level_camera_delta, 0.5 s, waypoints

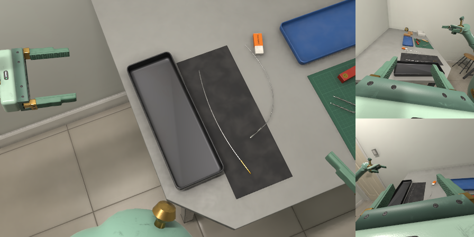R 304 635 196, -59 7 80, 80 1 60, 110. L -225 680 345, 95 22 23, 22 5 -97, 88. Camera 900, -1 94 35, 100 1 0

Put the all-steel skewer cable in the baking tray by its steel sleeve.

R500500500 L619528481491484516481
